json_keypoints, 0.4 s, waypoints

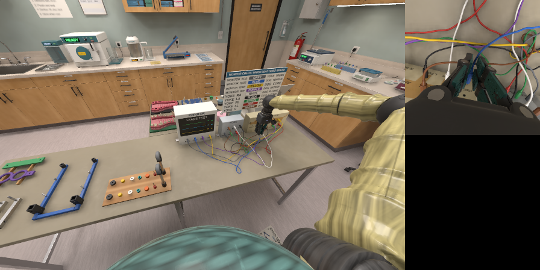R 729 -618 890, 2 0 -100, 3 100 0, 11. Base. Head -16 42. Camera 131 -24 1516, 71 -21 -67, -28 -96 0
{"arm": {"points": [726.7, -618.3, 1009.8, 728.1, -633.9, 889.9, 729.0, -602.6, 889.9]}, "base": [0.0, 0.0, 0.000], "head": [-0.280, 0.732]}

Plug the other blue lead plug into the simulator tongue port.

{"arm": {"points": [752.9, -614.9, 1010.5, 754.8, -628.4, 890.5, 755.5, -602.7, 890.4]}, "head": [-0.278, 0.731]}
